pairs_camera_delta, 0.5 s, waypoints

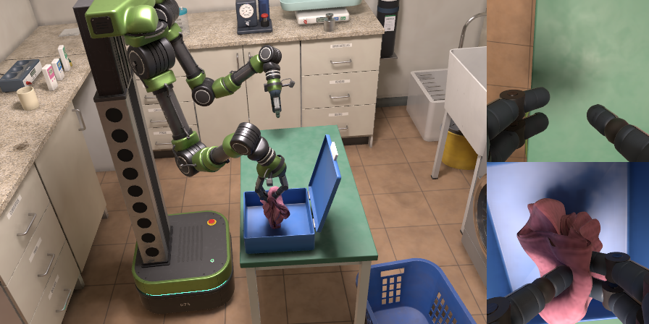R 95 109 1497, 8 81 58, -100 5 7, 4, tips 0 -4 144, 12 18 145, -12 16 146. L 144 -214 1981, 14 82 55, 2 56 -83, 30, tips 0 24 145, 12 -23 146, -12 -23 146. Camera 1928, -8 -81 -58

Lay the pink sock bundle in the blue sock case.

R: position x=+6 y=+62 z=+41 rotation rx=-1.0 ry=+0.3 rz=-1.6 grip=-4 thumb thumb_x=+0 thumb_y=+19 thumb_z=-11 index index_x=+0 index_y=-13 index_z=-5 middle middle_x=+0 middle_y=-17 middle_z=-7 | L: position x=+0 y=+0 z=+1 rotation rx=+0.0 ry=+0.1 rz=-0.2 grip=+1 thumb thumb_x=+0 thumb_y=+0 thumb_z=+0 index index_x=+0 index_y=+0 index_z=+0 middle middle_x=+0 middle_y=+0 middle_z=+0
